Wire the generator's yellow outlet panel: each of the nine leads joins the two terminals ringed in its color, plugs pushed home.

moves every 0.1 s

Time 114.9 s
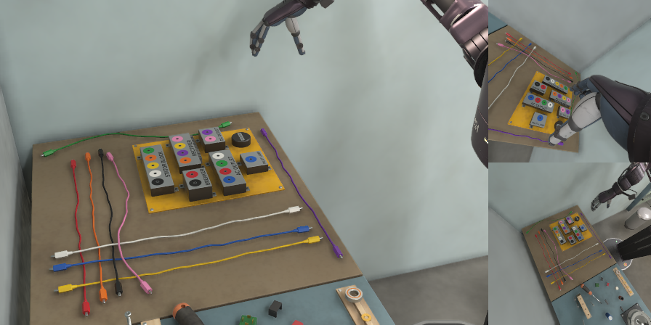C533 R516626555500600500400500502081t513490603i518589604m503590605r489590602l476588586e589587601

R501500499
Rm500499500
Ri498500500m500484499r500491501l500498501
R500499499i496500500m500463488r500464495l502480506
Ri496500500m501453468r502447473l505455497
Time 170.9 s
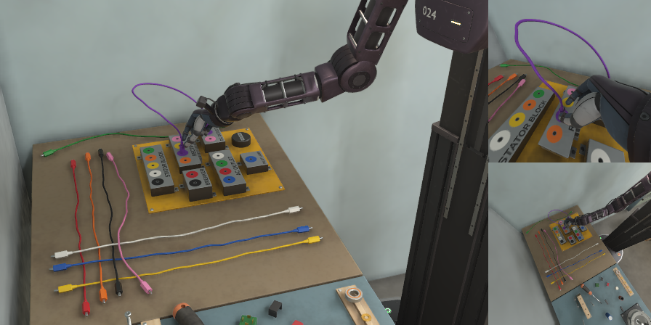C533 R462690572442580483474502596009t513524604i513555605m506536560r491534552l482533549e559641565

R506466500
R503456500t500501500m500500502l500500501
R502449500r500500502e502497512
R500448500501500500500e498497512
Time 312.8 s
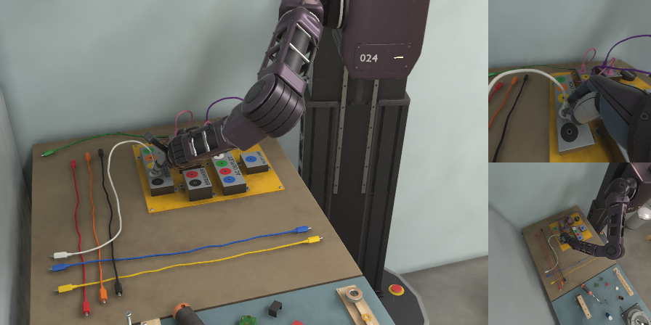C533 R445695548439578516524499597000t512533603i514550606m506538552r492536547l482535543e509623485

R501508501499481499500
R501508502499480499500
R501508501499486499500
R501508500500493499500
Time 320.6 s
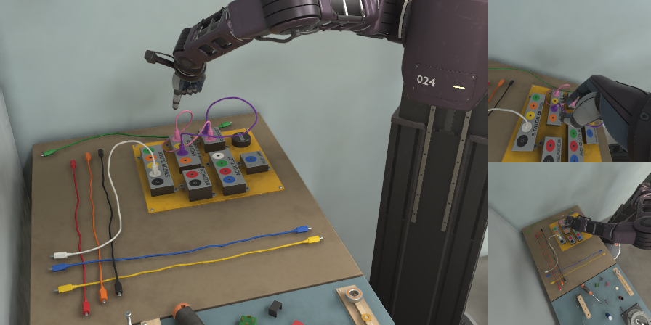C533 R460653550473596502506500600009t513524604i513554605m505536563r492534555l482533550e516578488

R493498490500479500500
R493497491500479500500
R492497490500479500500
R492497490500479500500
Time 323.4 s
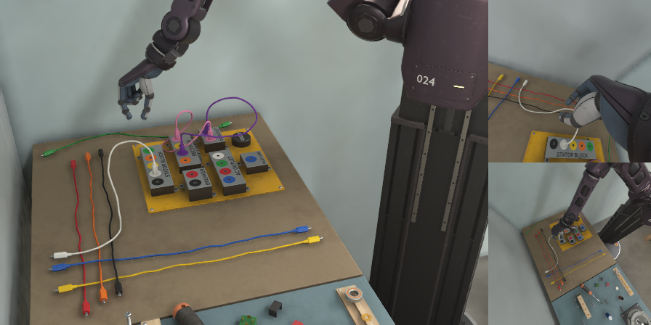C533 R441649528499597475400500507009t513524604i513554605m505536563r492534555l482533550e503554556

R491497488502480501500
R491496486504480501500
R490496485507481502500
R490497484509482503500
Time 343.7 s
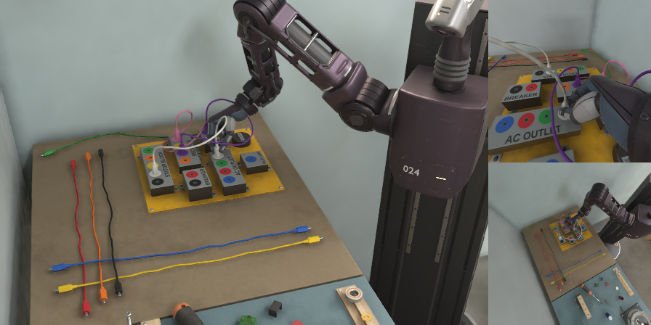C533 R481694567486577437403503525000t517531604i514549605m506538553r491536547l482535542e506604560

hold
hold
R501504498501494499500
R501505498501490499500
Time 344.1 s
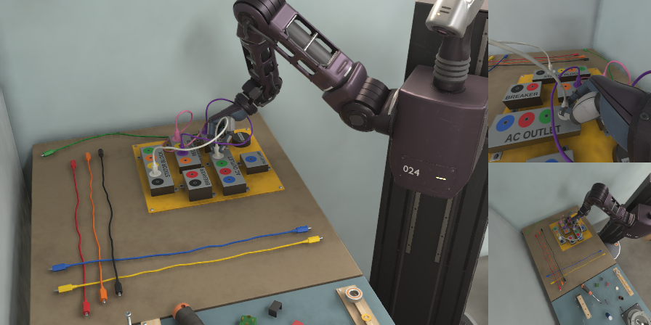C533 R481694567488577437402502521000t517531604i514549605m506538553r491536547l482535542e506604560

R502506498500498499500
R503506497500510499500
R504506497500518499500
R504506497500520499500e502497498
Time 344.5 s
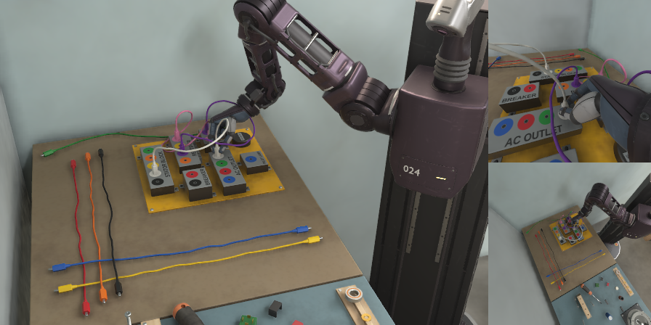C533 R481695567480577439406502533000t516531604i514549605m506538553r491536547l482535542e506604559

R503506497500520499500
R502506497500518498500e498501491
R501507498501505498500e494505494
R500507498501490498500e493509502
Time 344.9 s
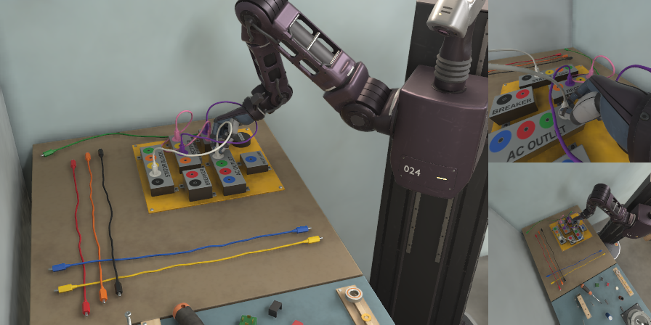C533 R482695566472577442411502546000t516531604i514549605m506538553r491536547l482535542e506603557

R499507499500480499500
R499507499500479499500
R500507498500486498500
hold
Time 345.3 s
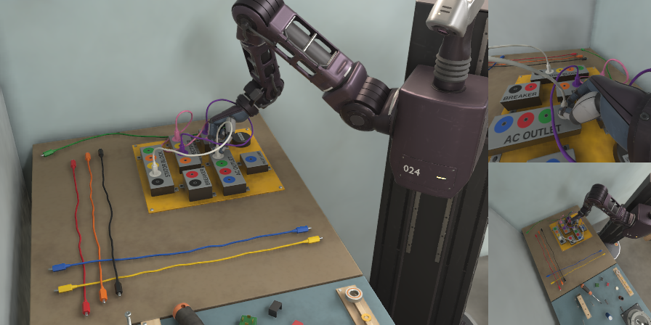C533 R481695567485577437403502526000t518531604i514548605m506538553r491536547l482535542e505605559

hold
hold
hold
R501506498501494499500
R501506498501490499500
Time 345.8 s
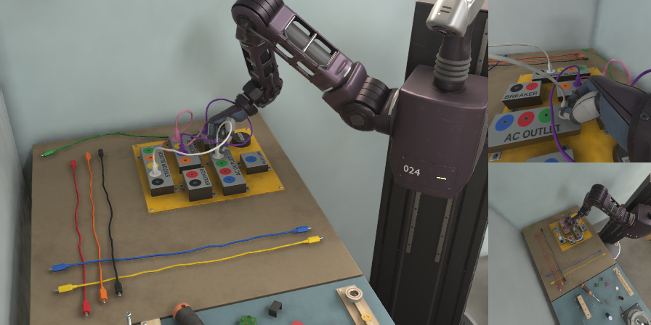C533 R481695567488577437402502521000t518531604i514548605m506538553r491536547l482535542e505605559

R501505497500497499500
R503505497500509499500
R504505496500517499500
R504505496500520498500
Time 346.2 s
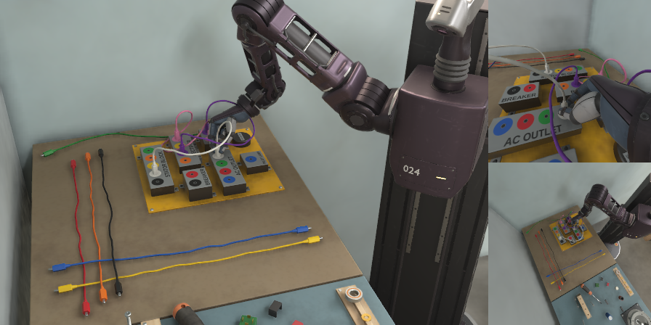C533 R481695567480577439405502532000t517531604i514548605m506538553r491536547l482535542e505605559

R503505496500520498500
R502505497500518498500
R502505498500505499500
R500506498500491499500e498504508
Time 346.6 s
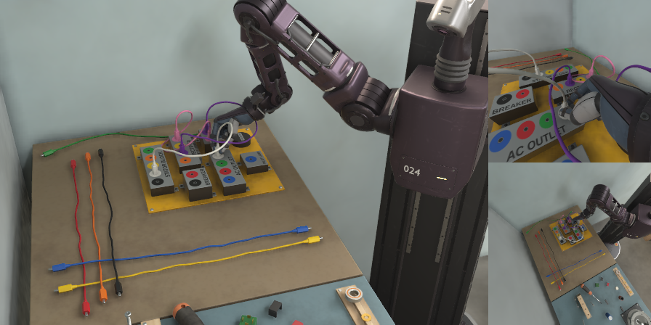C533 R482695566471577443412502548000t516531604i514548605m506538553r491536547l482535542e506603556

R499506499500481499500
R499506499501479499500
R500506498501486498500
R501505498500493498500
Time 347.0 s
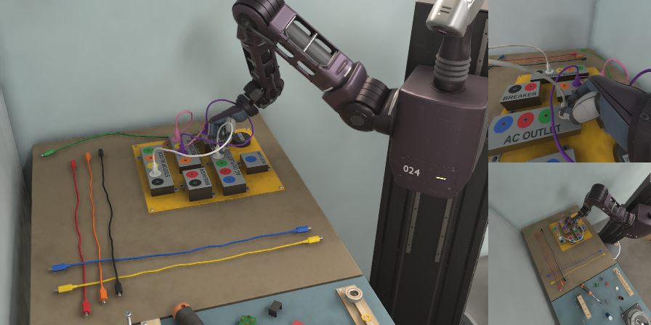C533 R481695567485577438403503526000t518530604i514548605m506538553r491536547l482535542e505605559

hold
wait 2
R502504497t499518493i503483493
R502502497t501500500i500499500
Rt500498500i500502500
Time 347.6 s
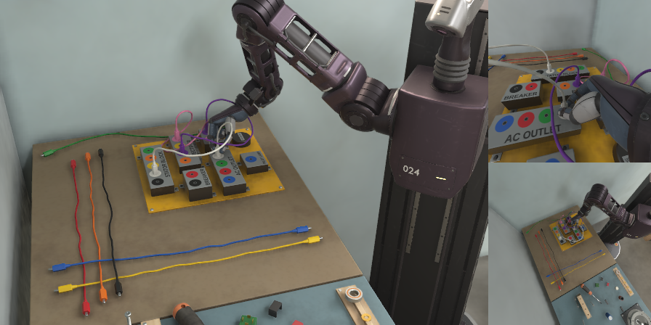C533 R481695567486577437403503525001t518529604i513548605m506538553r491536547l482535542e505604559

R502501497t500496500i500504500
R501500498500500500500t500496500i500503500
R501497499
R501495500
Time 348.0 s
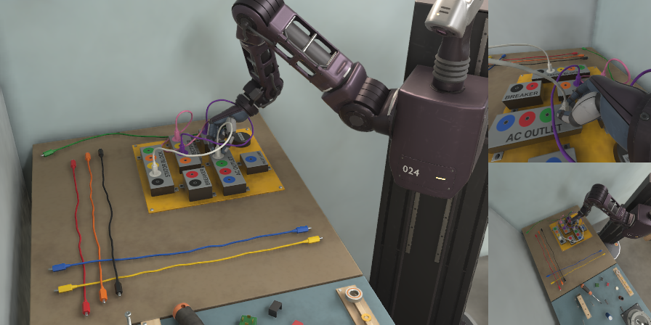C533 R482695566486577437403503525007t518525604i513553605m506538553r491536547l482535542e505604559

R501491502
R502487504
R502482506501500501500t499499500m500500501r500500501l500500501
R502475506t497499500m500499504r500500503l501498502
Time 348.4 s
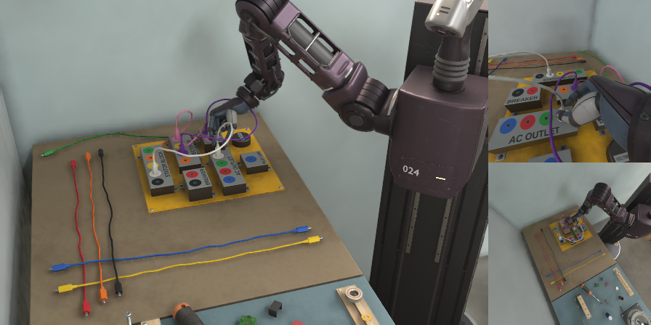C533 R482689568486577438403503525008t518525604i513553605m506538553r491536548l482535543e508602557

R502468505t496499500i500501500m500499503r500499503l500499503
R502458503500500501500t496500500m500499506r500498505l501498503
R502451501i499501500m500500504r500499503l500499504e532471482
R501450500500500502500t498500500r500500503e539470485
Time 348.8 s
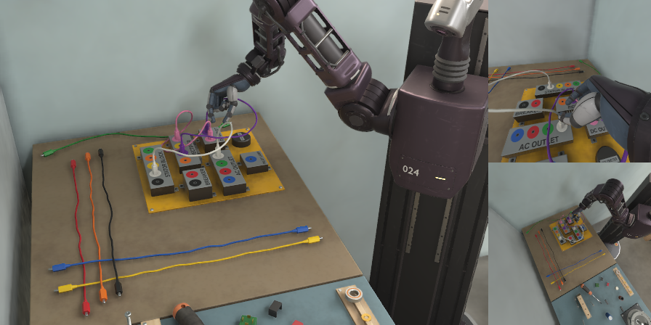C533 R482675570485577438403502525008t514524604i513554605m506536559r491534552l482533547e516593550

R501454500m500500502r500500502l500500502e535476486
R501466500
R500479499m500500502r500500502l501500501
R500490499l501500501
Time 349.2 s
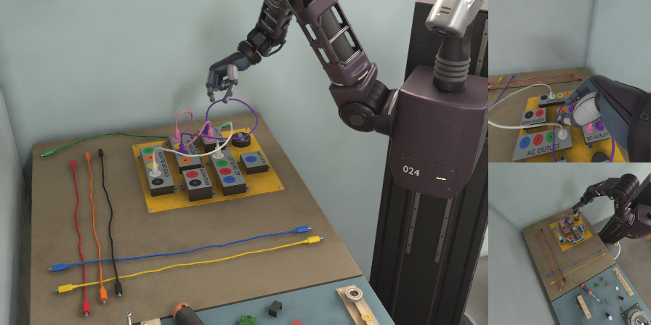C533 R483661570484577438403501525009t513524604i513554605m506536561r491534555l482532549e526586545

Rm499500502r500500501
R501499499l500500501
Rm500500501
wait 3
R500501498
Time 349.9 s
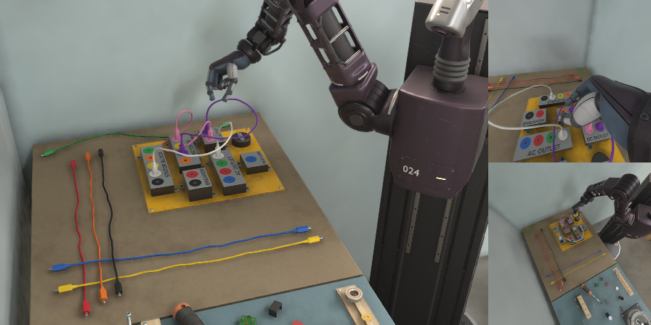C533 R483660570484577438403500525009t513524604i513554605m506536563r491534555l482532550e526586544

hold
hold
hold
B500499501
B499495511
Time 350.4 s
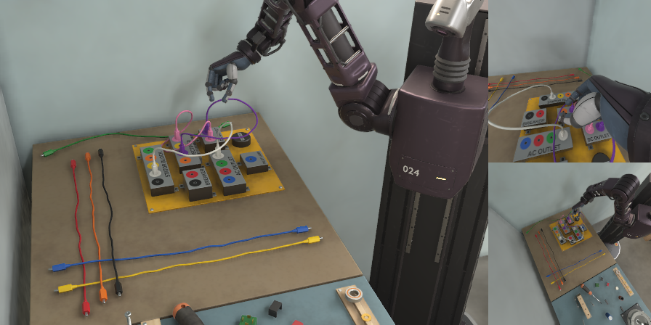C533 R482661569484577438403500525009t513524604i513554605m506536563r491534555l482532550e526586544

B498486527
R499500500 B497477545
B497471557
B497468562
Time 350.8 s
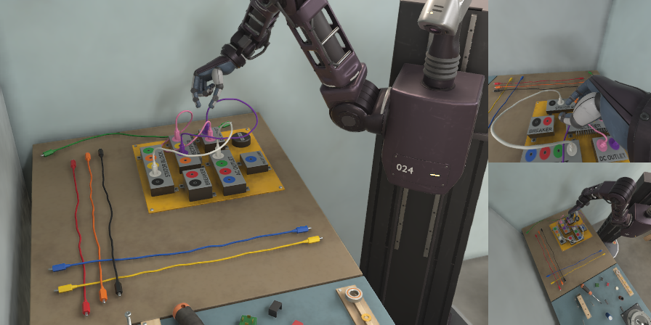C533 R475661562490577437401500516009t513524604i513554605m506536563r491534555l482532550e519586540

B497470558
B497476547
B498485531
hold
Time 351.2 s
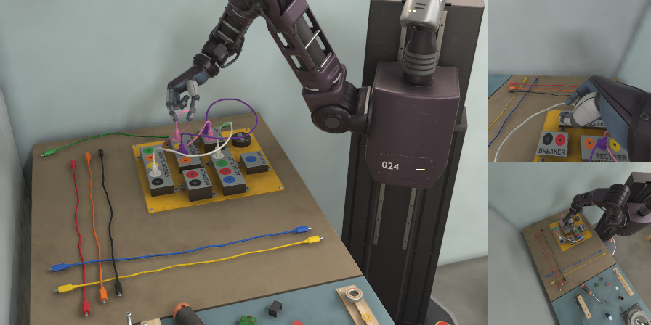C533 R462661547501577436400501500009t513524604i513554605m506536563r491534555l482532550e512586533

hold
R502499499
hold
hold
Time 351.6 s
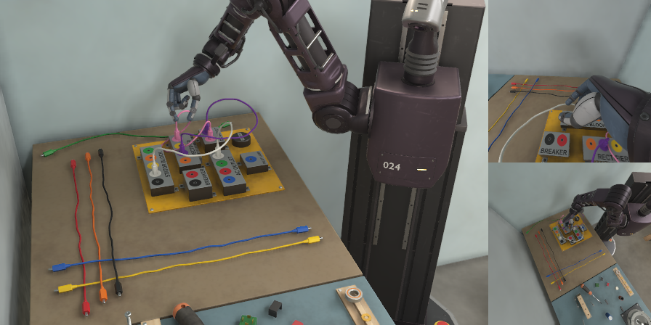C533 R463660546501577436400500500009t513524604i513554605m506536563r491534555l482532550e512586533

R498500501502500500500
R496500502504500500500
R491501504509500500500
R485503506513500500500
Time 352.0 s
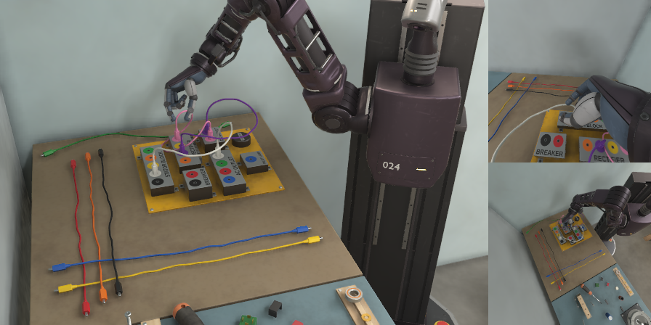C533 R462661547501579439400501500009t513524604i513554605m506536563r491534555l482532550e511587531

R480504509516499501500
R478504510518499501500
R477505511520499501500
R477505511520500501500
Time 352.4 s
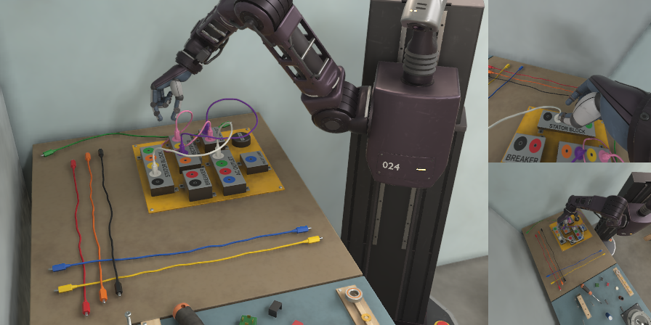C533 R452663552501592460400500498009t513524604i513554605m506536563r491534555l482532550e507591524

R477505511520500501500
R477505511520500501500
R476505511520500501500
R476505511520500501500
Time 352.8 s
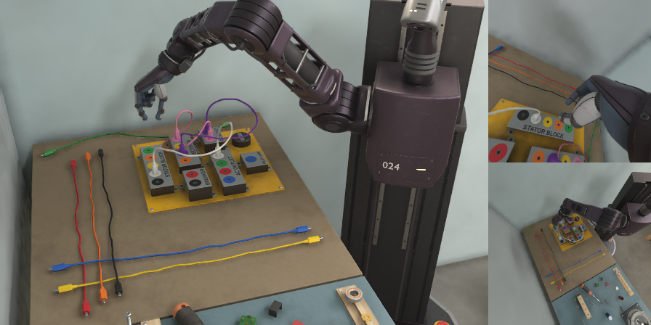C533 R443666557500599486400500498009t513524604i513554605m506536563r491534555l482532550e501598516

R477506511520499501500
R477506511520499502500e488519486
R477506511520500502500e488520487
R477506511520500502500
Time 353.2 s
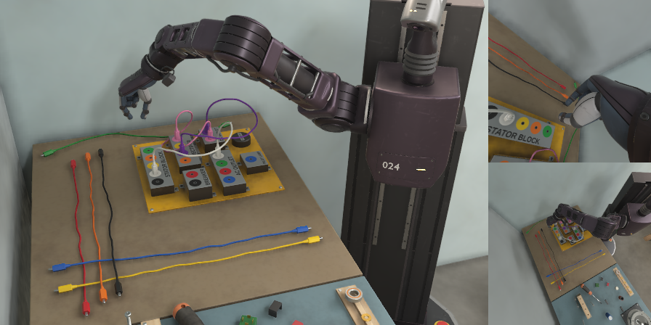C533 R433668563499599513400499497009t513524604i513554605m506536563r491534555l482532550e497605511

R477506511520500502500
R477506511520499502500
R477507511520500501500
R476508511520500501500
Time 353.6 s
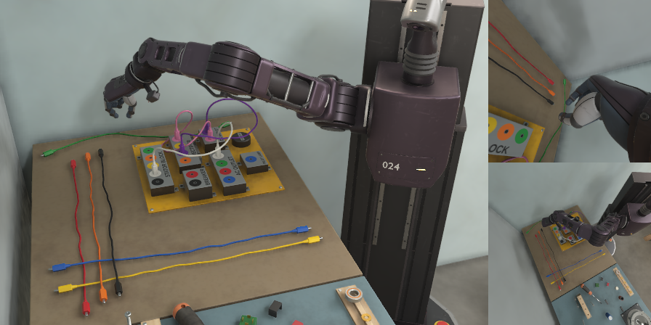C533 R424670568498592539400499496009t513524604i513554605m506536563r491534555l482532550e492615506

R476512511520500502500
R476518512520499502500
R476528513520499502500
R476537512519500502500e483542502
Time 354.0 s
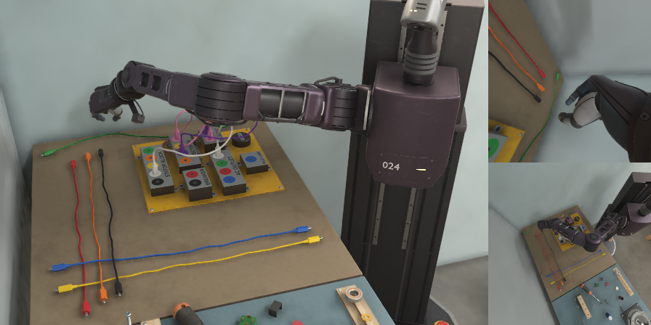C533 R416675573496581559400498496009t513524604i513554605m506536563r491534555l482532550e486629503

R478541511518500502500
R481539510516500502500
R487529508512500501500
R492518505507499501500
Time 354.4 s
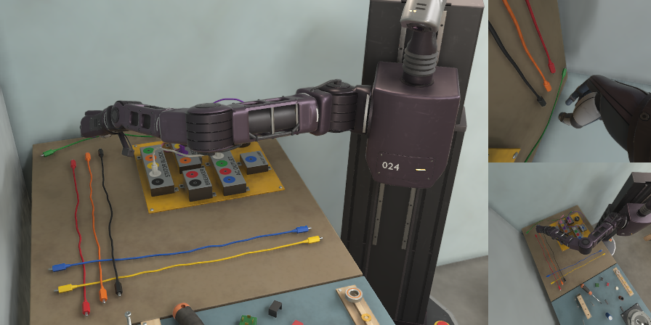C533 R406691578495564577400498496009t513524604i513554605m506536563r491534555l482532550e481645505

R497507502
R500502501
R501500500500500500500
hold
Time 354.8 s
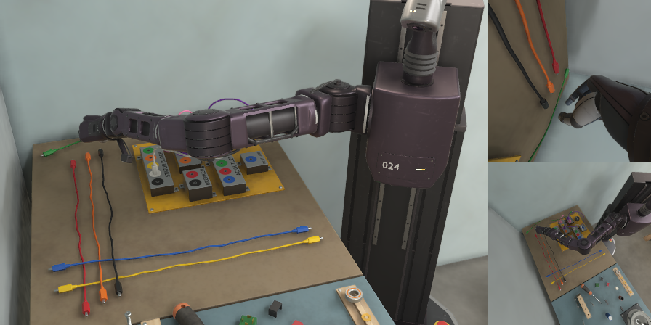C533 R405693579494561579400497495009t513524604i513554605m506536563r491534555l482532550e480648505

hold
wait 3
R502499500
hold
hold
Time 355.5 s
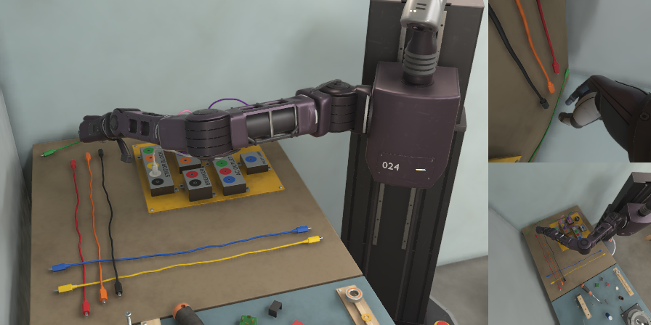C533 R405693579494561579400497495009t513524604i513554605m506536563r491534555l482532550e480647505

R502503495
R503509488
R504516480
R504520476500499500500e507519486
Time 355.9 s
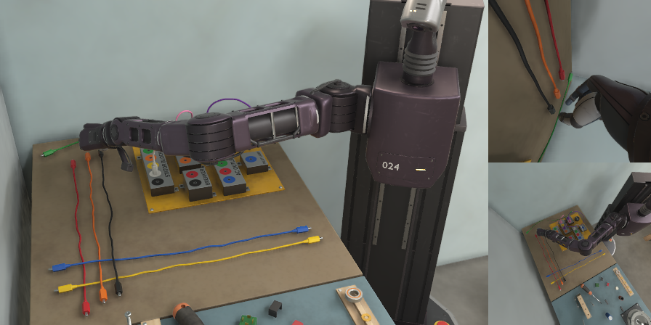C533 R406697575494562579400497495009t513524604i513554605m506536563r491534555l482532550e481648503

R504520481e508521487
R503517491
R502511502
R501506509
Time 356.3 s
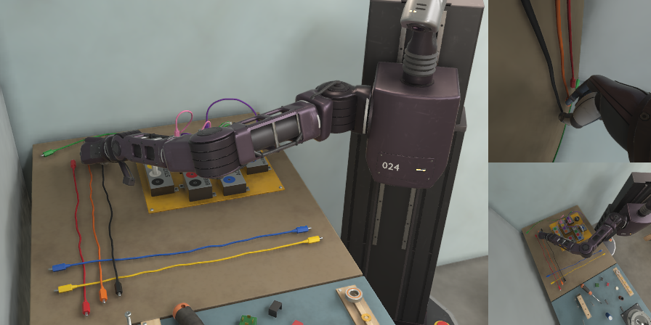C533 R406703570494561579400497494009t513524604i513554605m506536563r491534555l482532550e483655500

R500502514
R500500516
R500500517
R500500516
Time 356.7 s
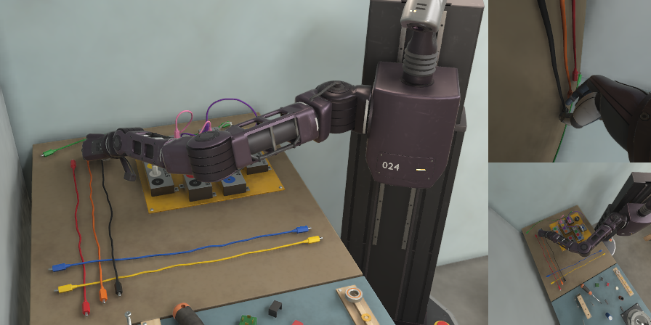C533 R406704576494562579400498494008t512524604i513554605m506536563r491534555l482532550e482659503

R501500512
R501500507
hold
R501500501
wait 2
Rt501500501
Rt501504501i501495500
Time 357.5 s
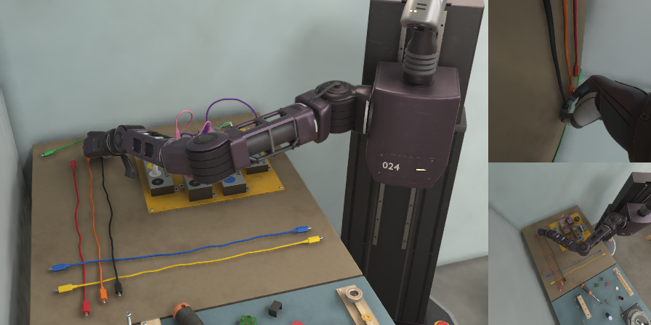C533 R406704579494561579400498494008t512524604i513554605m506536563r491534555l482532550e481661504

R501501500t501505500
R501502500t501507500i501494500
Rt501507500i501494500
Rt501507498i501492498
